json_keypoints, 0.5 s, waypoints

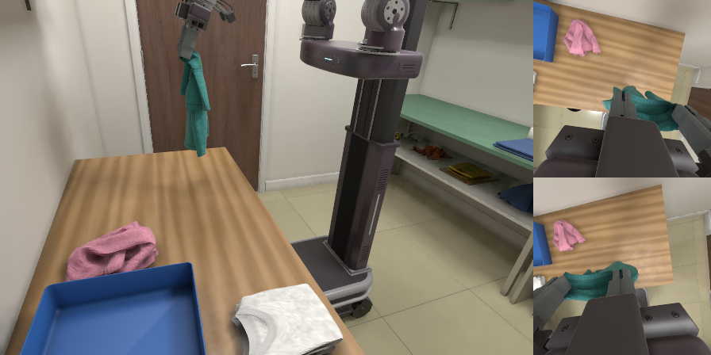R 601 -25 1222, 34 1 -94, -2 -100 -2, 5. L 609 89 1222, 35 -3 -94, -2 -100 2, 4. Base. Camera 739 1024 1326, -34 -82 -45, -93 36 5
{"right": {"points": [559.7, -25.6, 1335.0, 601.2, -12.3, 1222.5, 600.8, -36.8, 1222.2]}, "left": {"points": [567.2, 92.5, 1334.3, 608.5, 77.1, 1222.1, 609.0, 100.7, 1221.5]}, "base": [0.0, 0.0, 0.000]}

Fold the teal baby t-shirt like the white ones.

{"right": {"points": [560.7, -26.5, 1334.8, 602.1, -12.5, 1222.3, 601.8, -38.7, 1221.9]}, "left": {"points": [567.9, 91.9, 1333.9, 609.3, 76.1, 1221.6, 609.9, 101.1, 1221.1]}, "base": [0.1, -0.1, 0.000]}
